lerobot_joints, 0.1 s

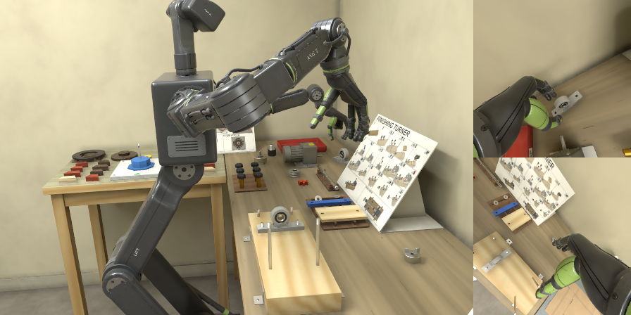R joints 123 69 -95 110 103 -96 26, 384 -309 1168, -34 -10 -94, 90 27 -35, 96, tips 15 -12 123, 21 106 124, 4 106 125, -13 107 122, -28 104 102. L joints 52 47 -32 67 47 -68 13, 621 453 944, -1 0 -100, -99 -17 1, 40, tips 15 -19 124, 24 -75 126, 7 -74 125, -10 -40 66, -22 -39 59. Torso joints 451. Base. Camera 113 -1258 1407, 4 95 -29, 100 -5 -5
{"right_j1.pos": 123.3, "right_j2.pos": 69.3, "right_j3.pos": -94.6, "right_j4.pos": 110.3, "right_j5.pos": 103.3, "right_j6.pos": -95.7, "right_j7.pos": 25.8, "right_grip.pos": 100, "right_thumb_x.pos": 15.0, "right_thumb_y.pos": -12.1, "right_thumb_z.pos": 123.0, "right_index_x.pos": 21.1, "right_index_y.pos": 105.7, "right_index_z.pos": 124.2, "right_middle_x.pos": 4.0, "right_middle_y.pos": 106.4, "right_middle_z.pos": 125.3, "right_ring_x.pos": -12.5, "right_ring_y.pos": 106.8, "right_ring_z.pos": 121.6, "right_little_x.pos": -28.1, "right_little_y.pos": 104.4, "right_little_z.pos": 102.2, "left_j1.pos": 52.1, "left_j2.pos": 47.1, "left_j3.pos": -32.0, "left_j4.pos": 66.6, "left_j5.pos": 47.2, "left_j6.pos": -67.5, "left_j7.pos": 12.7, "left_grip.pos": 42, "left_thumb_x.pos": 14.7, "left_thumb_y.pos": -19.1, "left_thumb_z.pos": 124.5, "left_index_x.pos": 23.9, "left_index_y.pos": -74.6, "left_index_z.pos": 125.6, "left_middle_x.pos": 6.5, "left_middle_y.pos": -74.3, "left_middle_z.pos": 125.3, "left_ring_x.pos": -9.9, "left_ring_y.pos": -40.3, "left_ring_z.pos": 65.9, "left_little_x.pos": -21.7, "left_little_y.pos": -39.3, "left_little_z.pos": 59.4, "t1.pos": 451.1, "forward.pos": 0.0, "left.pos": 0.0, "turn_left.pos": 0.0}

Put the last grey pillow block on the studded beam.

{"right_j1.pos": 123.3, "right_j2.pos": 69.3, "right_j3.pos": -94.6, "right_j4.pos": 110.4, "right_j5.pos": 103.4, "right_j6.pos": -95.7, "right_j7.pos": 25.9, "right_grip.pos": 100, "right_thumb_x.pos": 14.9, "right_thumb_y.pos": -12.0, "right_thumb_z.pos": 123.1, "right_index_x.pos": 21.1, "right_index_y.pos": 105.6, "right_index_z.pos": 124.3, "right_middle_x.pos": 3.9, "right_middle_y.pos": 106.3, "right_middle_z.pos": 125.3, "right_ring_x.pos": -12.6, "right_ring_y.pos": 106.7, "right_ring_z.pos": 121.6, "right_little_x.pos": -28.2, "right_little_y.pos": 104.3, "right_little_z.pos": 102.2, "left_j1.pos": 55.0, "left_j2.pos": 42.5, "left_j3.pos": -33.3, "left_j4.pos": 57.6, "left_j5.pos": 41.7, "left_j6.pos": -64.0, "left_j7.pos": 15.6, "left_grip.pos": 42, "left_thumb_x.pos": 14.6, "left_thumb_y.pos": -19.2, "left_thumb_z.pos": 124.5, "left_index_x.pos": 23.8, "left_index_y.pos": -74.6, "left_index_z.pos": 125.6, "left_middle_x.pos": 6.6, "left_middle_y.pos": -75.2, "left_middle_z.pos": 125.3, "left_ring_x.pos": -9.9, "left_ring_y.pos": -40.3, "left_ring_z.pos": 65.7, "left_little_x.pos": -21.3, "left_little_y.pos": -39.4, "left_little_z.pos": 58.8, "t1.pos": 451.1, "forward.pos": 0.0, "left.pos": 0.1, "turn_left.pos": 0.0}
